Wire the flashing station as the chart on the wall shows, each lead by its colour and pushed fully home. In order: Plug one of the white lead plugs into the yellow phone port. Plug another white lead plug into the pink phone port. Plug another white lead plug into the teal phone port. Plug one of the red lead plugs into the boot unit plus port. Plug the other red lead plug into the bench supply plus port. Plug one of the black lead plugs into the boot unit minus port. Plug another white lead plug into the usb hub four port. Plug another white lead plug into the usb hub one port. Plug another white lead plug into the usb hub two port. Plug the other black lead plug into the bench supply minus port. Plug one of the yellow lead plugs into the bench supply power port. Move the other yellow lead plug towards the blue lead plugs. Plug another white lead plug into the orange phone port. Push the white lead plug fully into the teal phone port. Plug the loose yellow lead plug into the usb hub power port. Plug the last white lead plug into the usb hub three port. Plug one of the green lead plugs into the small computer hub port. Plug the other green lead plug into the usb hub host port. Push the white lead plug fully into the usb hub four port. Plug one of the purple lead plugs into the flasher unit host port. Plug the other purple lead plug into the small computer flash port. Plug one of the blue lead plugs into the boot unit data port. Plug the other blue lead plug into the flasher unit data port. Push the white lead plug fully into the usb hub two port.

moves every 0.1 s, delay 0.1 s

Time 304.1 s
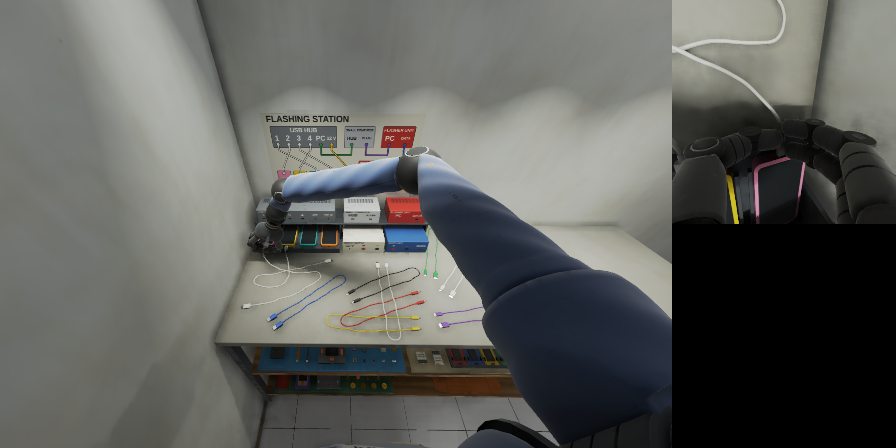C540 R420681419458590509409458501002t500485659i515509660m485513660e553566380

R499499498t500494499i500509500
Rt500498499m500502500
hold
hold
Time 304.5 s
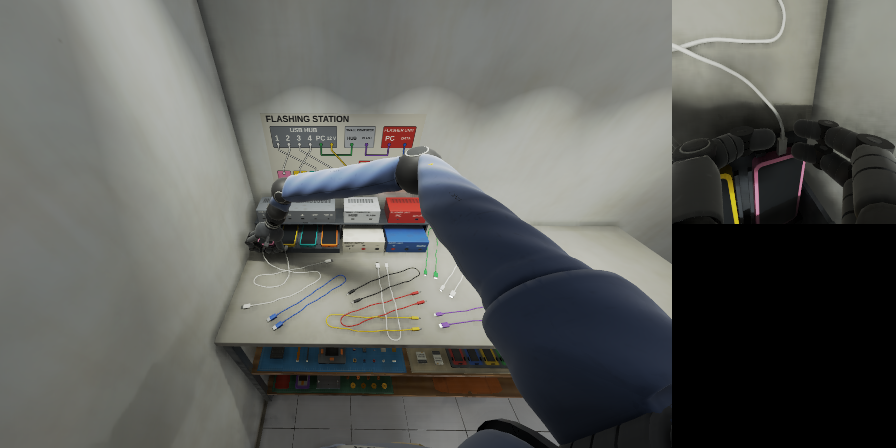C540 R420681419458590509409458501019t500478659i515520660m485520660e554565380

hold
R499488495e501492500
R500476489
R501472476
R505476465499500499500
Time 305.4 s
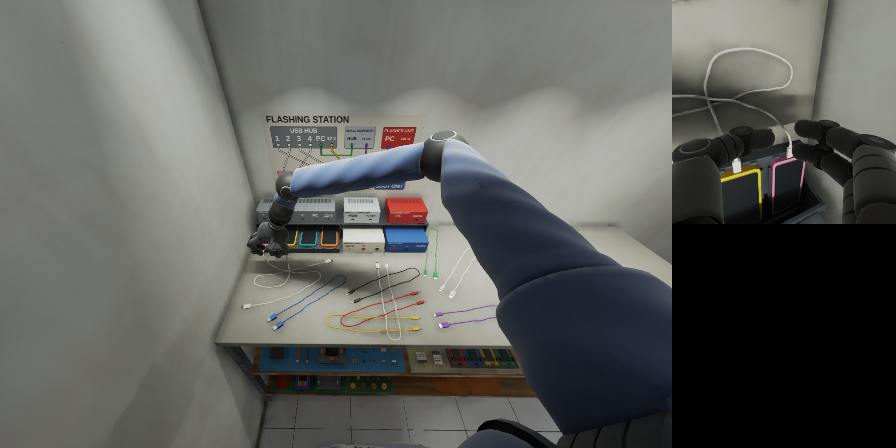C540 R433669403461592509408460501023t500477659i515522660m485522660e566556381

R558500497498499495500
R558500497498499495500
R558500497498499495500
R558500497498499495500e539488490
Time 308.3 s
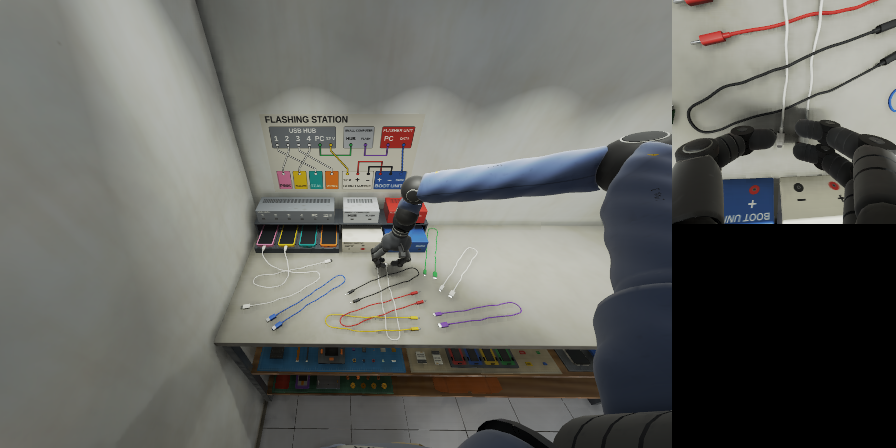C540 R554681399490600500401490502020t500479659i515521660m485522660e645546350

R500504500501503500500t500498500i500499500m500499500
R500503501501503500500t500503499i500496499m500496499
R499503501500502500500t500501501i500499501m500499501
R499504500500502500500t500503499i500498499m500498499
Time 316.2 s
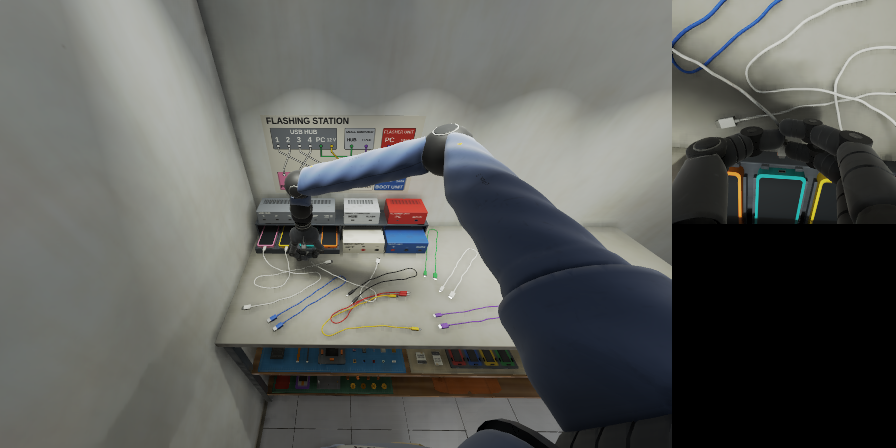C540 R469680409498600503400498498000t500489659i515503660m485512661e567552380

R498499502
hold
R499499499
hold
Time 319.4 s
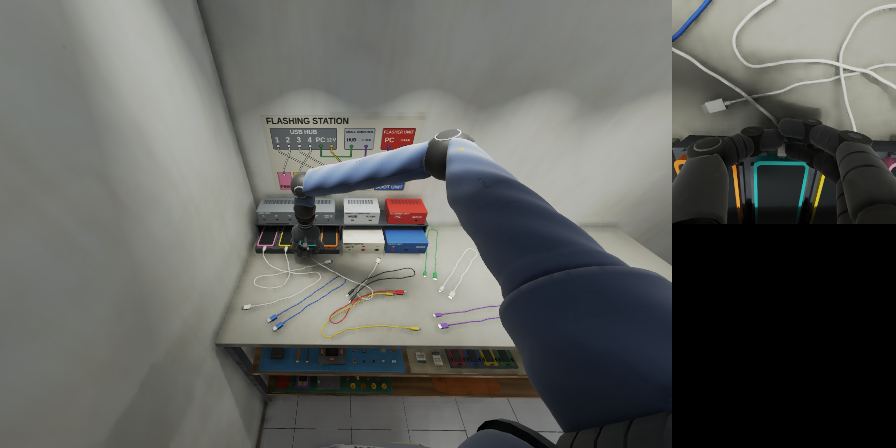C540 R469683417494599509400494499000t500489659i515503660m485512661e569555381

R498498505
R499498506
R499498506
R499499506
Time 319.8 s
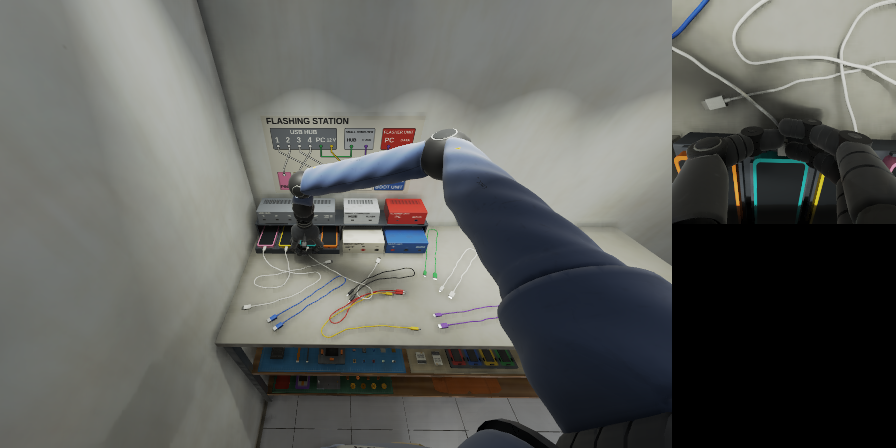C540 R469683418495599509400495499000t500489659i515503660m485512661e567555381

R499499505
hold
hold
R499498502
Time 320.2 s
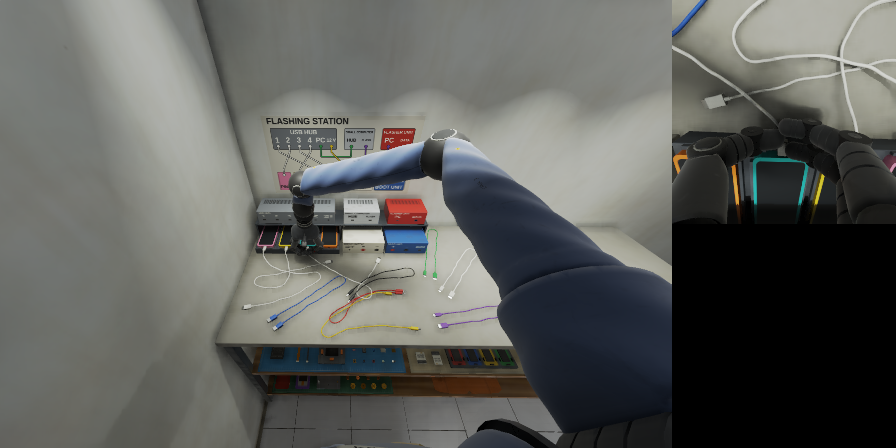C540 R468683419495599509400495499000t500489659i515503660m485512661e567555381

R499498500i500494496
Rt500505495i500499497m500494496
Rt500497498i500509500m500502498
Rt500490499i500516500m500507499
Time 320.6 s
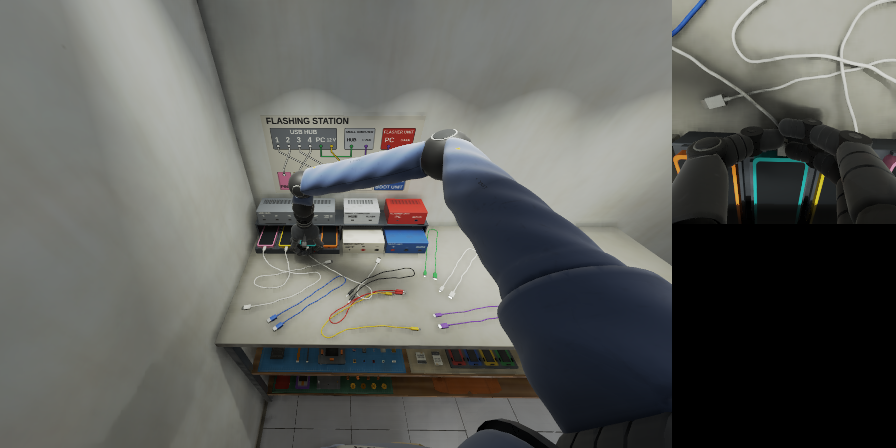C540 R468683418495599509400495499000t500488659i515504659m485512660e567555381

Rt500490500i500516501m500508500
Rt500490502i500510501
hold
Rt500499500
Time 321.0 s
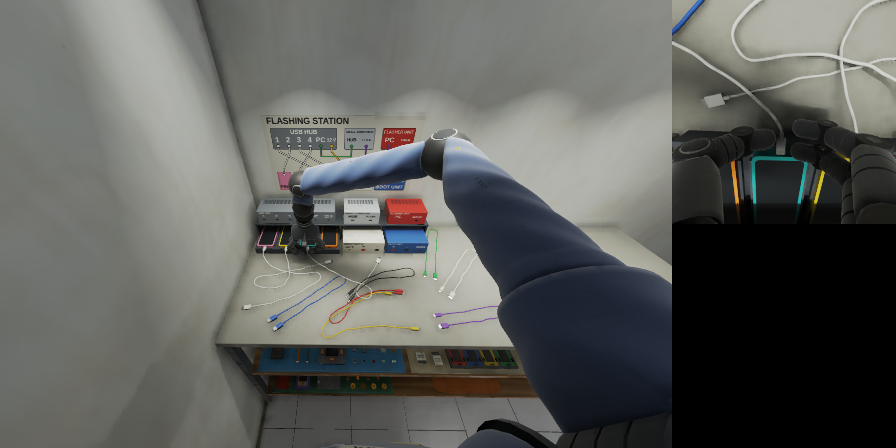C540 R468683418495599509400495499019t500478659i515519660m485520660e567555381

hold
hold
Rt500501500
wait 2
R500487495
R500476489
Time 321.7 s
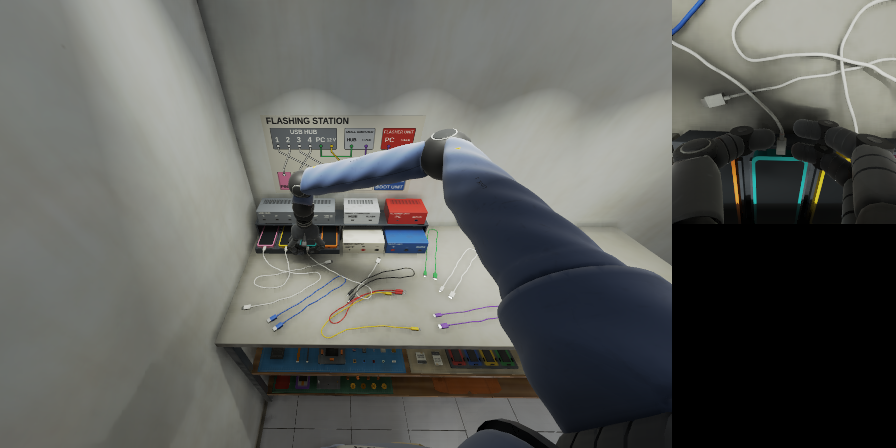C540 R469682418495599509400495499019t500478658i515520660m485520660e567555380

R501472476500501500500e509483499
R506476463500504499500
R521483461499512498500
R537493464497521498500t500497500i500503500m500503500
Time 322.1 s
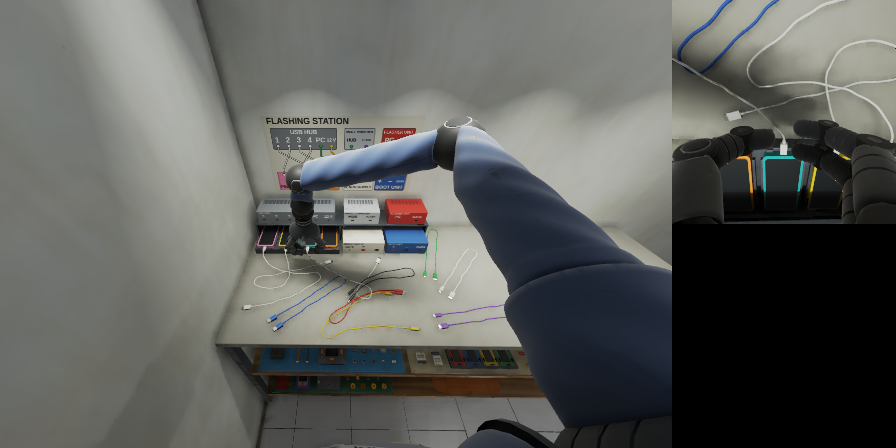C540 R471671407496599510400496504019t500478658i515520660m485520660e572548380

R547499470496526498500e534493494
R551501475495527498500i500503500m500503500e531485493
R551500477495528498500e538494491
R551500477495528498500e537492490
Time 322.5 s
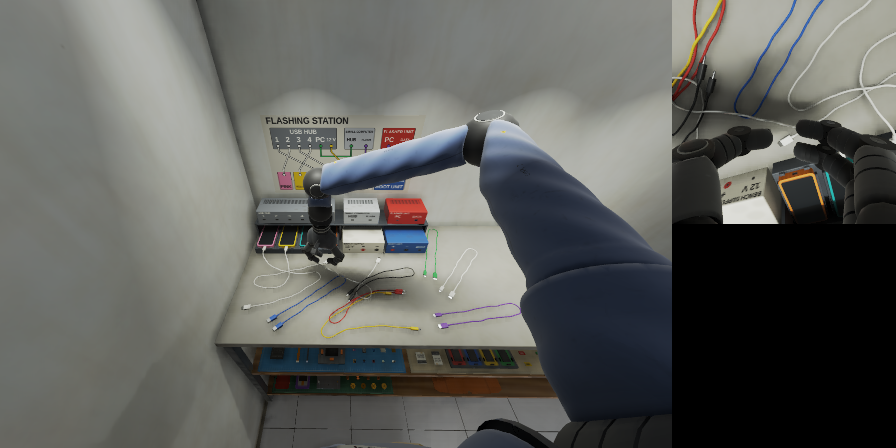C540 R492671394501600506409498541025t500475658i515523660m485523660e586545377

R552502477495528498500e538489488
R551499478495528499500e545494484
R552501477495528500500e553505480
R552500478495528500500e556507477
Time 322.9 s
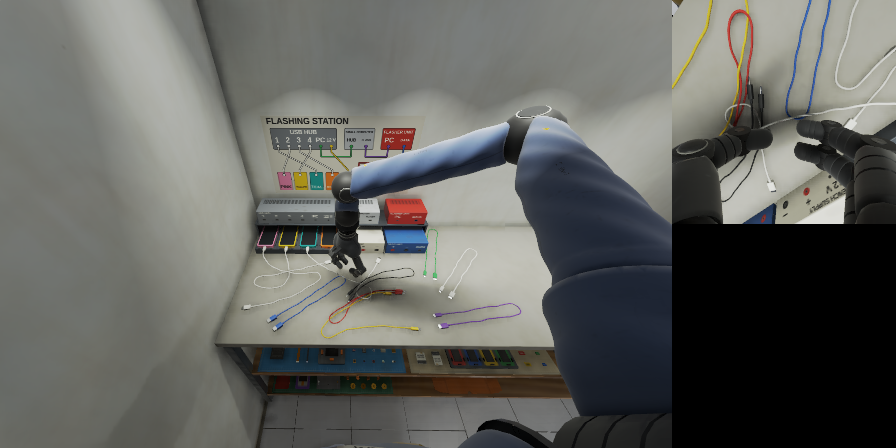C540 R514671385503600499434503575026t500475658i515524660m485524660e605540372

R552500478495527500500
R551503477495527500500
R548506478496526501500
R544510480497524501500e551514466
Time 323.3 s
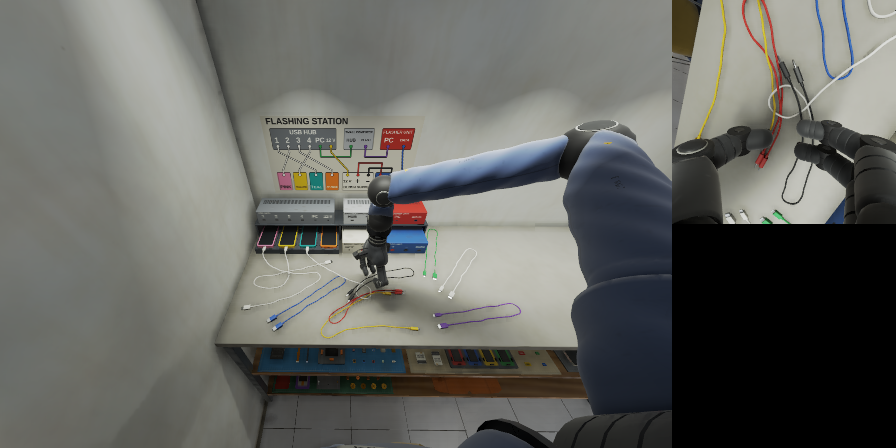C540 R537673375500600491471508595026t500475658i515524660m485524660e630545360

R536514484497519501500e540512471
R527517488498515501500
R519516491499511501500e523518480
R512511494499507501500e518516486
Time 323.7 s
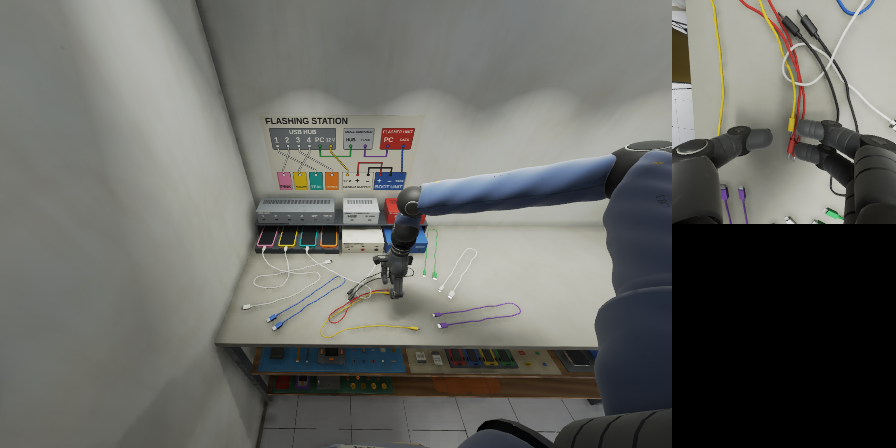C540 R551679369495599489498511599026t500475658i515524660m485524660e647550348

R506505496
hold
hold
hold
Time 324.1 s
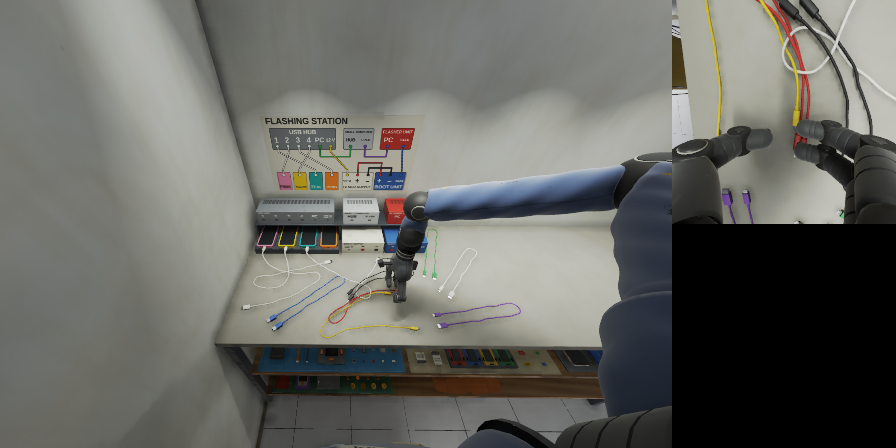C540 R554682368494599488502512599026t500475658i515524660m485524660e652554344

R503503500e505507497
R506507500
R507509500
R505509500
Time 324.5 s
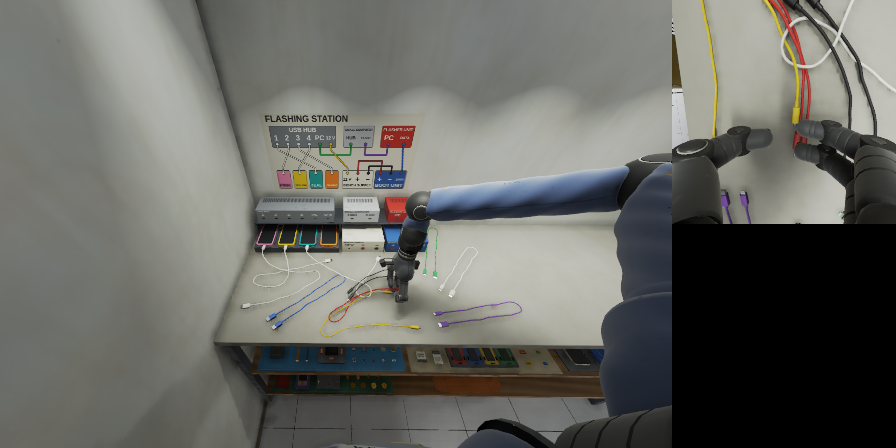C540 R556682368494599488502512599026t500475658i515524660m485524660e653554343

R502509499
R500506499
R499502499
R499500499
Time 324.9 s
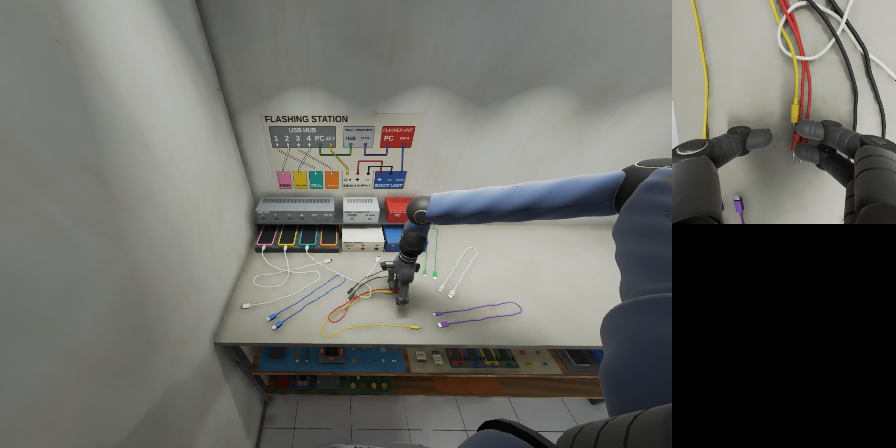C540 R557686368494599488502512599026t500475658i515524660m485524660e653556343

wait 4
R499499499
R499500499
R500500499
R505500498
R510500498
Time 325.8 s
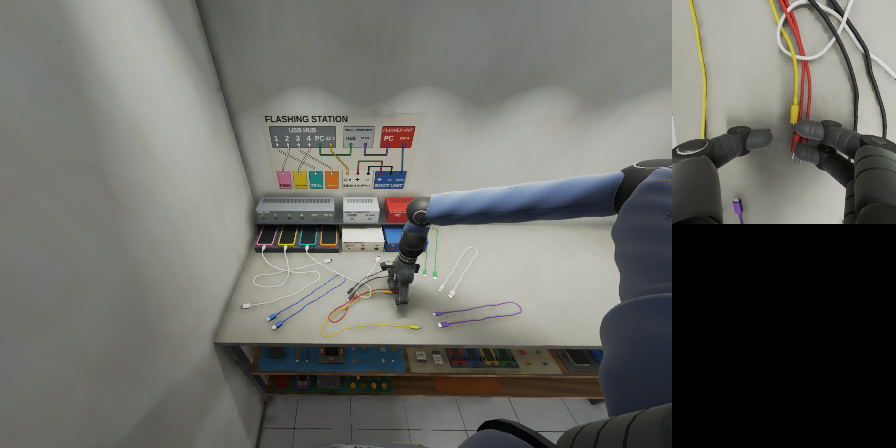C540 R557687369494599488502512599025t500475658i515524660m485523660e653557343

R514500498
R516500498m500501501
R516500498
R516500499
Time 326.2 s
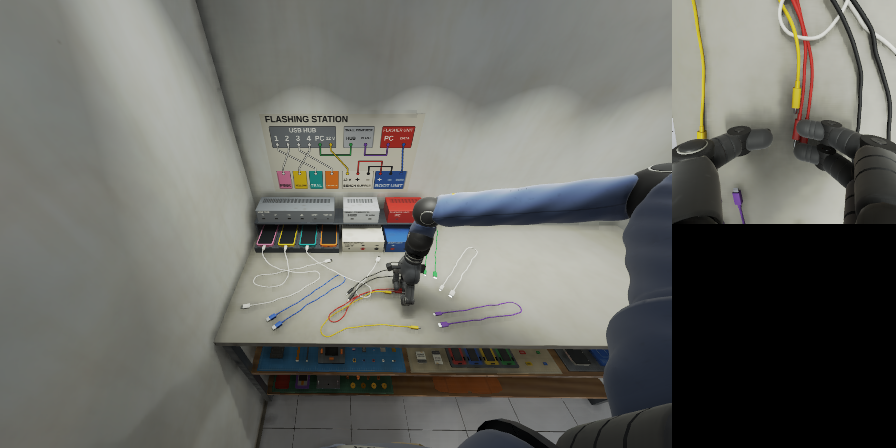C540 R563687368494599488502512599025t500475658i515524660m485523659e657557339

R516500499
R515500498
R513500498i500501501
R511500499
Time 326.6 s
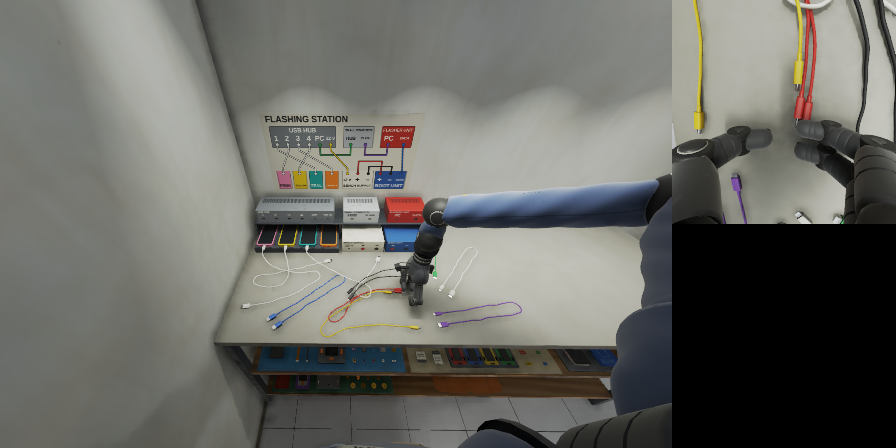C540 R570687368493599488502512599026t500475658i515523659m485524660e662557334

R506499499
hold
hold
R498491500501496499500
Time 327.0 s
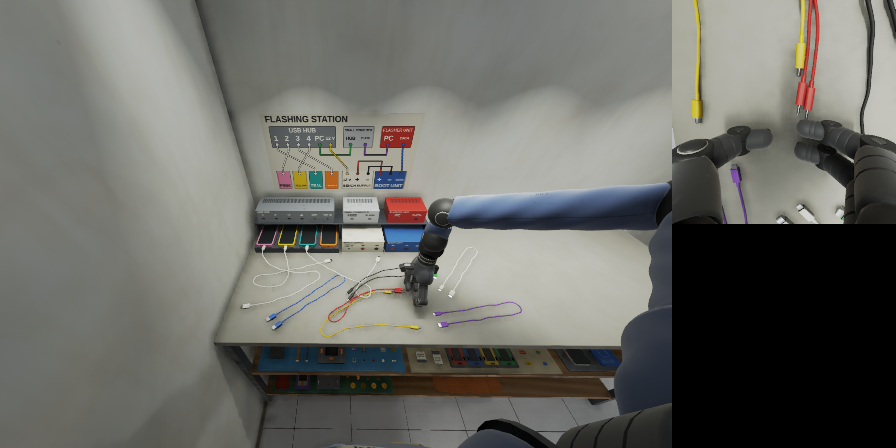C540 R573688368493599488502512599026t500475658i515524660m485524660e664557331

R497484501501490499500
R493487504502480499500
R491495506504471499500
R490499507504467500500e489496513
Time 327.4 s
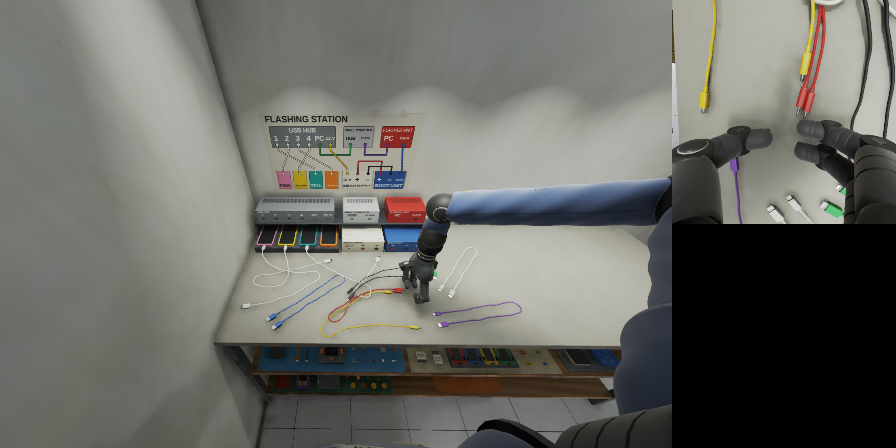C540 R572684369496599489485510598026t500475658i515524660m485524660e662555334

R490498507504466500500e489494512
R490498507504466500500
R490498506504466501500
R491498506504466502500e497497503
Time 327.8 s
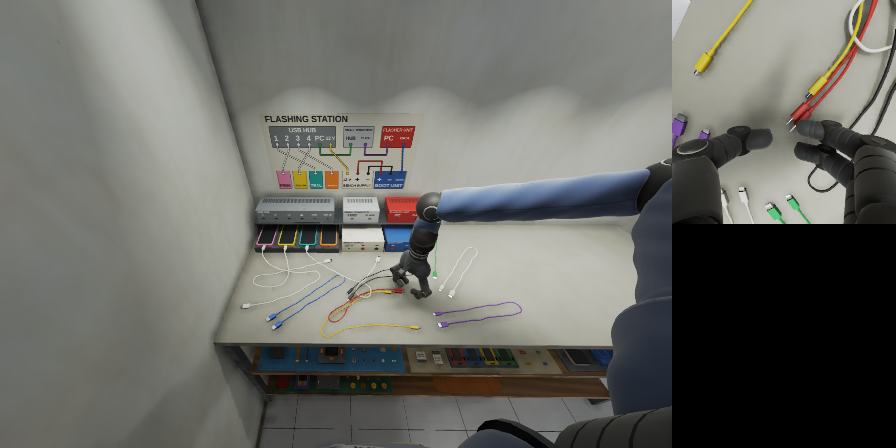C540 R568684373500600495438504579026t500475658i515524660m485524660e657553339

R491498507504466503500
R491498507503466503500
R491500506503467503500
R492504506502473503500e499501501
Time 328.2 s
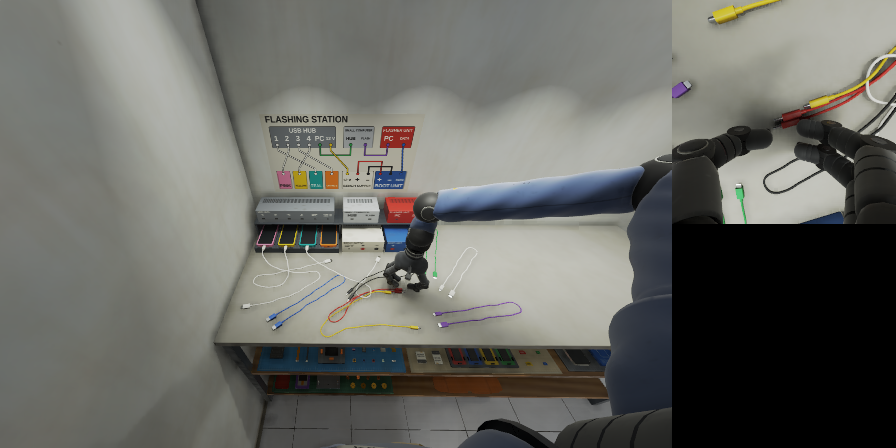C540 R564684376498600499407498537026t500475658i515524660m485524660e656552340

R494508504502480502500
R497509502501489501500
R500509499
R506504498
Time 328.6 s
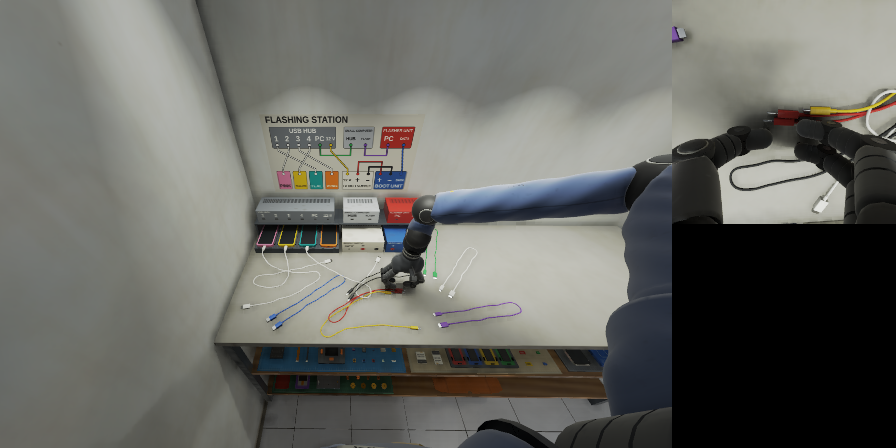C540 R562688379495600500400495506026t500475658i515524660m485524660e655554341

R511500498
R514499497
R516499498
R517499498i500499500
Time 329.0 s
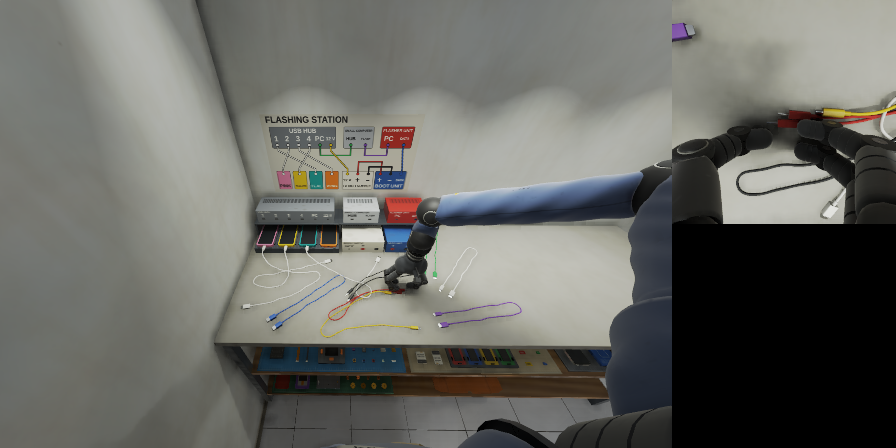C540 R566689378495600500400495506026t500475658i515524660m485524660e658554338

R516499498
R516499498e511499488
R516499498i500498500e511499488
R515499498e510500489
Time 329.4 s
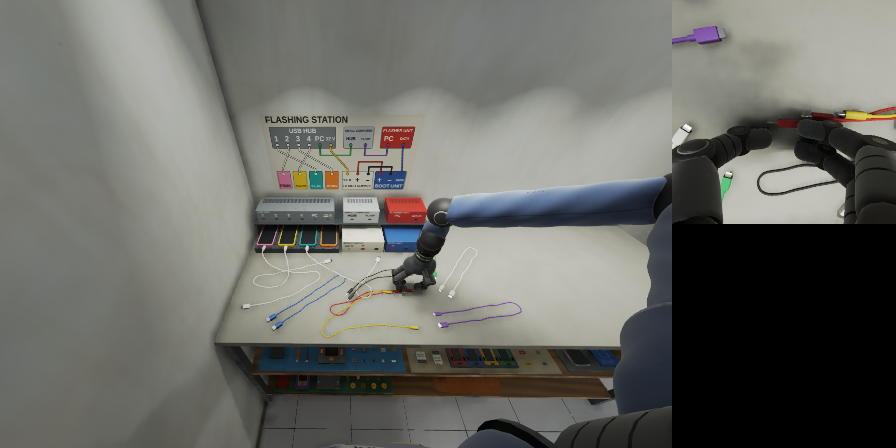C540 R574689378494600500400494507026t500475658i515525660m485524660e663554333

R513499498e509501490
R507499498e505501495
Re502501499
hold
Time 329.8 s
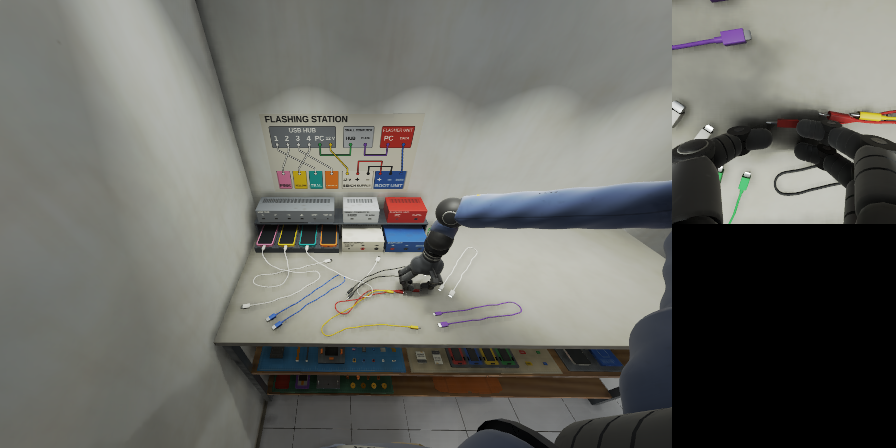C540 R579688377494600500400494507026t500475658i515524660m485524660e666553329

hold
R499486499501501500500
R499475499501505500500
R496475497500517499500
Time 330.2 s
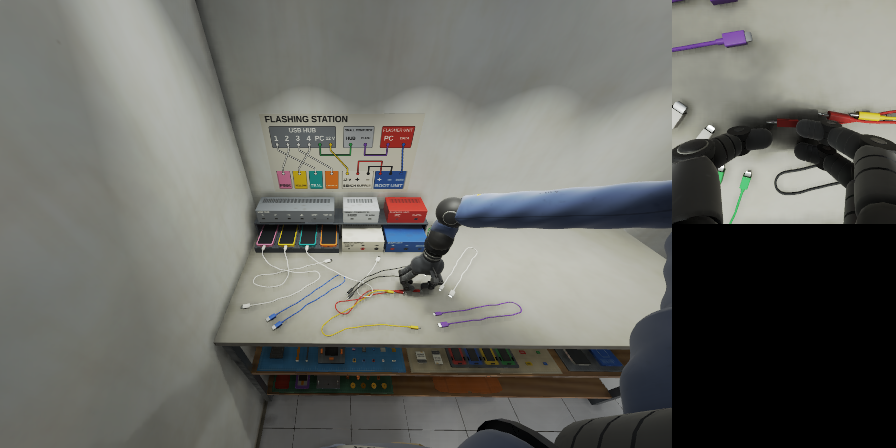C540 R579686377494600501400494507026t500475658i515523660m485524660e667553328

R492481496499529499500i500501500e498495502
R491488496499537498500
R491493496499540498500t500496500i500505500m500504500
R491496495499541499500t500492500i500508500m500508500e494500507
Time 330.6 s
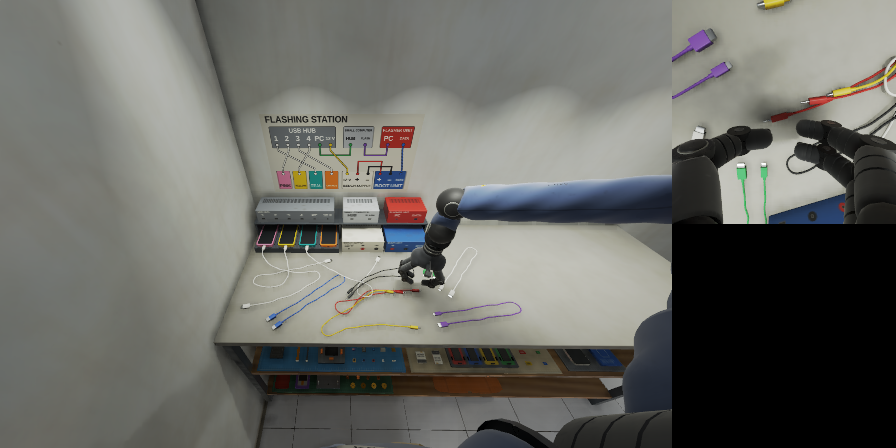C540 R577678377496600502411496545026t500475658i515523660m485524660e666551328

R491497495499542499500
R491499495499540499500
R492502495499538499500
R493503497499533499500
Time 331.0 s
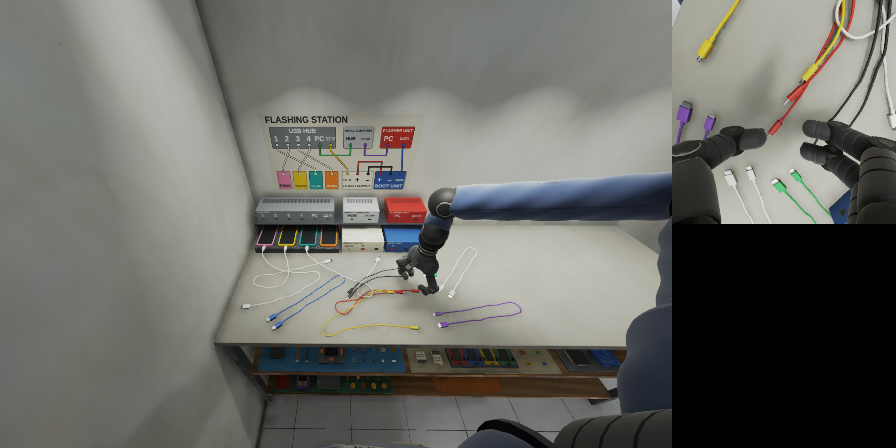C540 R573678375499600502454498589041t500468658i515531660m485531660e664552332

R494502498499527500500
R495502497499520500500
R497501497500514500500e497499503
R498500498500507500500
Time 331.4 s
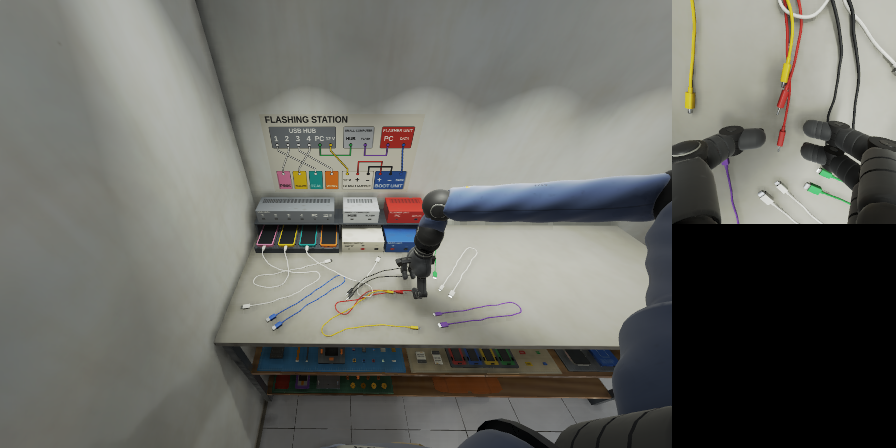C540 R571680374501600500495500600042t500467658i515531660m485531660e661554334

R499498499500502500500
R499498499
hold
R499500499t500507500i500496500m500496500e502507497
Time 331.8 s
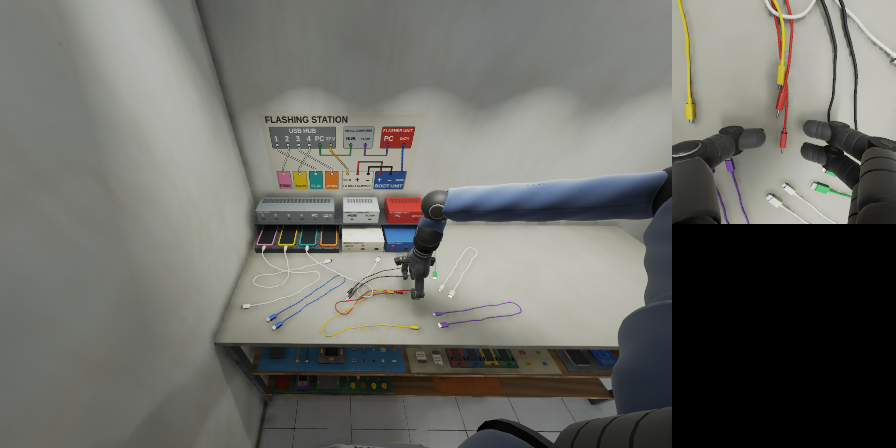C540 R571680374501600500502500600042t500467658i515531660m485531660e661553335

R502506499t500513500i500488500m500488500e504510496
R504512500500499500500i500488500m500488500e503508497
R504515501t500500499i500500499m500500499
R503517500500499500500t500502498i500499498m500499498
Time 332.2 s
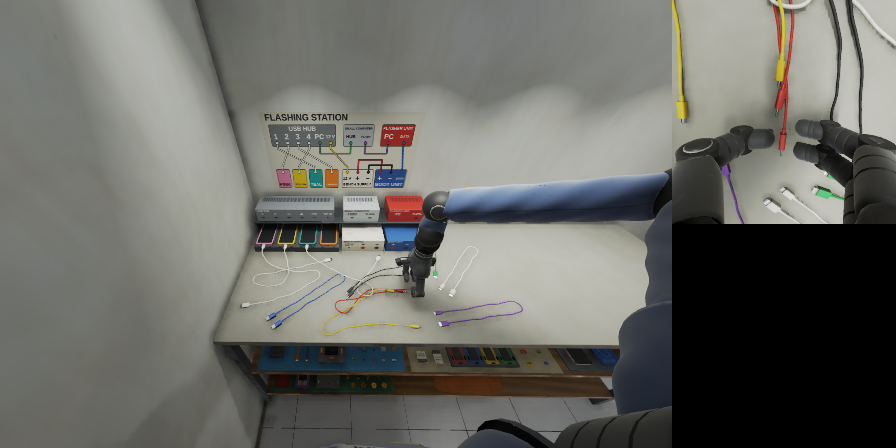C540 R572682374500600500501500600020t500479658i515521660m485521660e661554334

R501514500t500499500i500497500m500497500
R500510499t500502501i500496501m500496501
R499504498t500502501i500497501m500496501
R499500499t500504499i500498499m500498499
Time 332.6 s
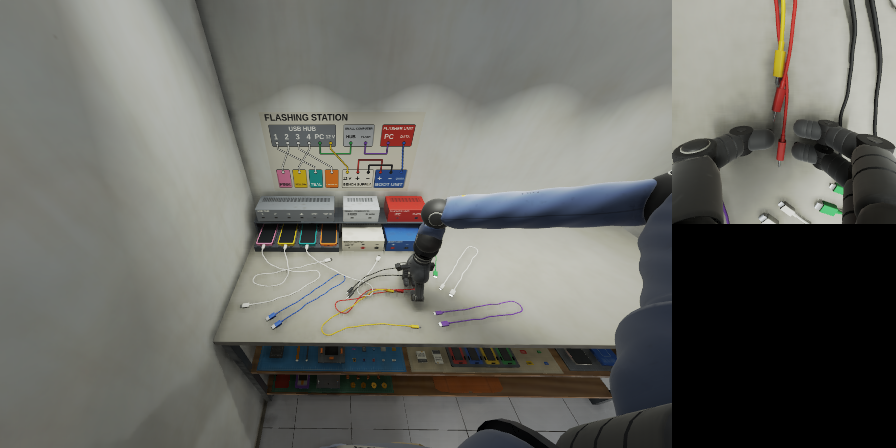C540 R573688374500600500500500600019t500478658i515520660m485520660e661557335

Rt500502500i500499500m500499500
Rt500501499i500498499m500498499
Rt500501501i500497501m500497501
Rt500504501i500496501m500496501
Ri500496501m500496501
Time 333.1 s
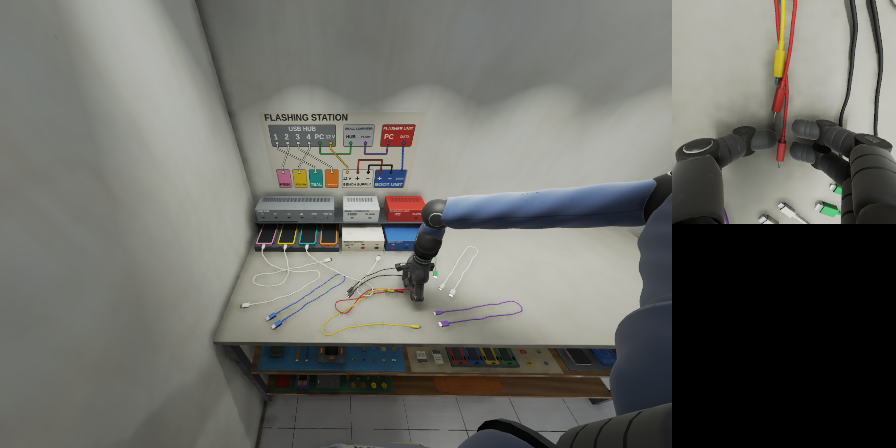C540 R573688374500600500500500600014t500481658i515517660m485517660e661557335

Rt500504500i500495500m500495500
Rt500504500i500495500m500494500
Rt500504500i500495500m500494500
Rt500499500i500495500m500499500
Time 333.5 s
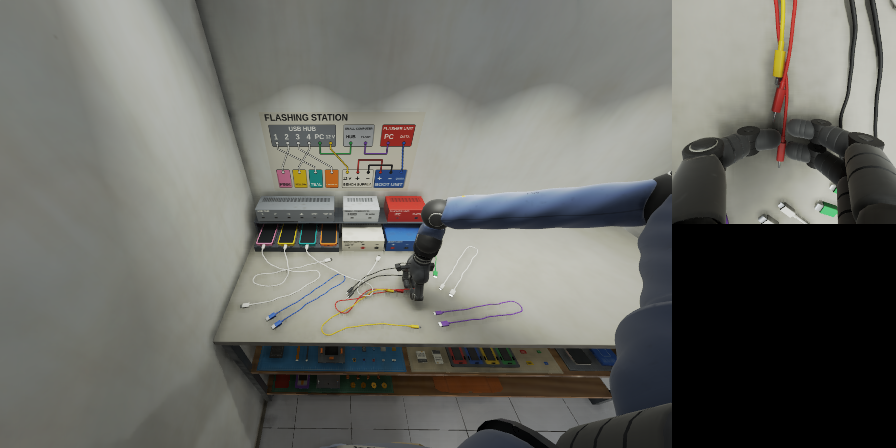C540 R573688374500600500500500600004t500486659i515512660m485512661e661557335

Rt500503498i500497498m500496498
Rt500507495i500495496m500493496
Rt500511494i500493495m500491495
hold
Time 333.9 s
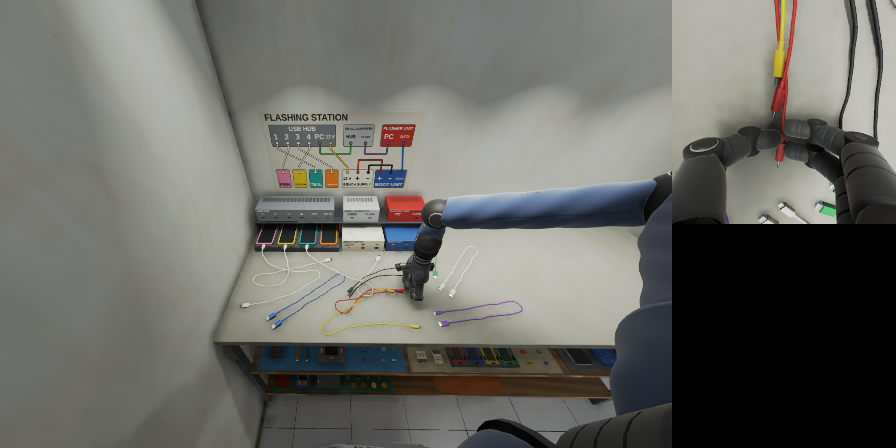C540 R573688374500600500500500600000t500487658i515508659m485510660e661557335

hold
Ri500495498m500491496
hold
R499497499
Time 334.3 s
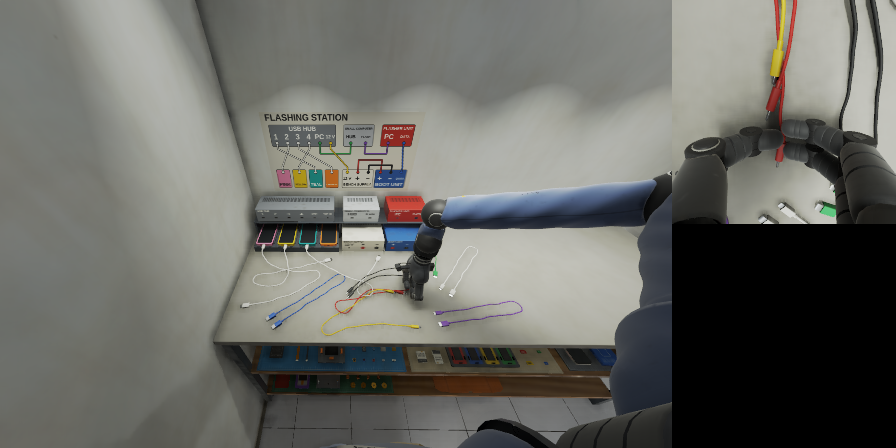C540 R573688374500600500500500600000t500488658i515506658m485510660e661557335

R500490499
R503482499500497500500
R510480502500490500500
R519483505500483500500
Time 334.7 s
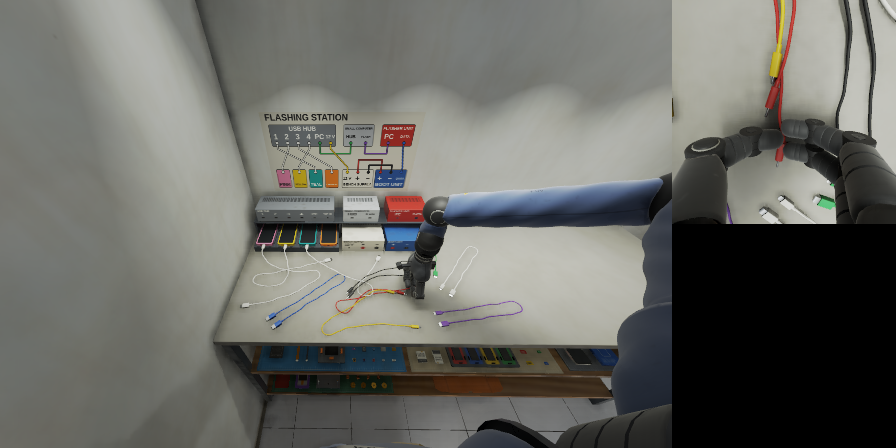C540 R574685374500600500498500600000t500488659i515506659m485510660e662556333

R525487508500476500500e512490484
R524489511500471500500
R515491514500470499500
R504493517500469499500
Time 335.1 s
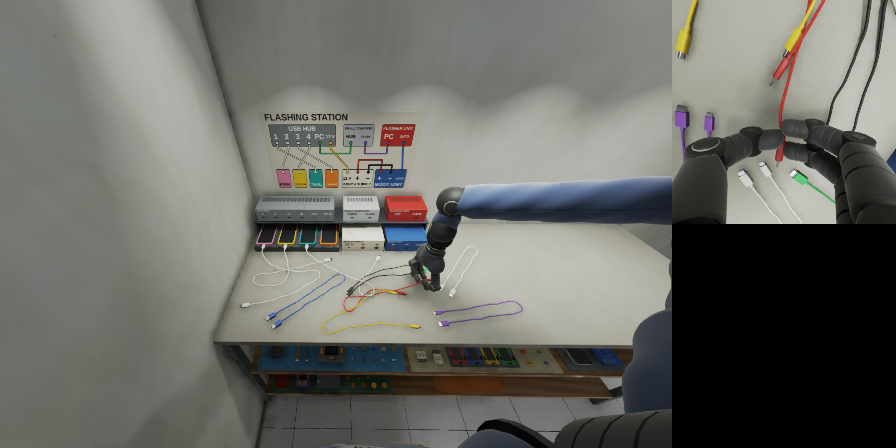C540 R583679378500600500464500593000t500488659i515506659m485510660e667551327

R492494519500469499500
R484495521500470499500e484495520
R479495522500470499500e480492524
R477496523500470500500e480494523
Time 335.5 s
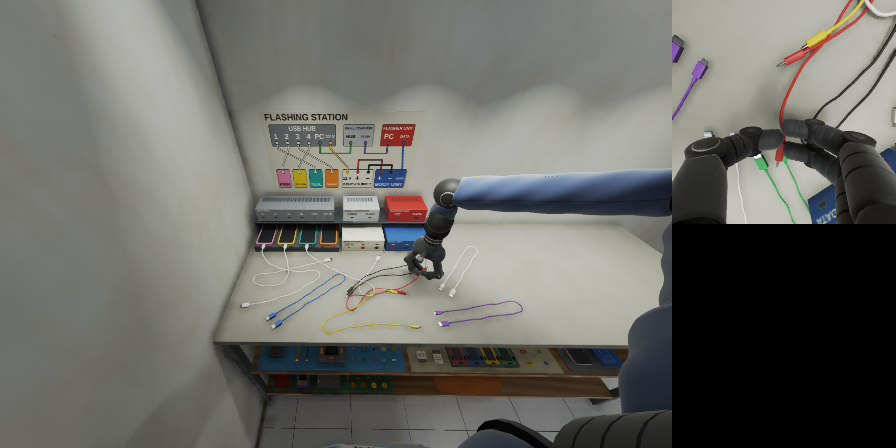C540 R581677387500600500426500567000t500488659i515506659m485510660e663549332

R477498523500470500500e477497524
R478500522500470500500e478499522
R480502522500472500500e478499521
R483505521500475500500e479501519
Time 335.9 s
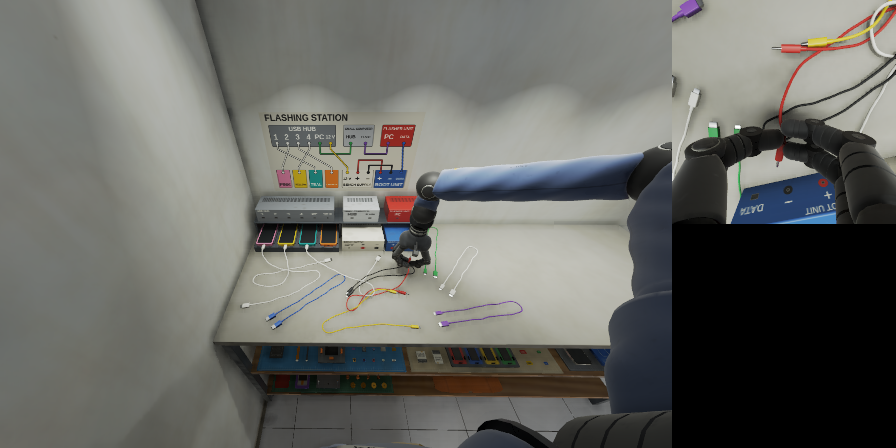C540 R572677397500600499404501527000t500488658i515506659m485510660e653547343

R485506518500479500500e482502516
R488507514500484500500e485504513
R491504510500488500500e490501509
R494503506501492500500e491501507
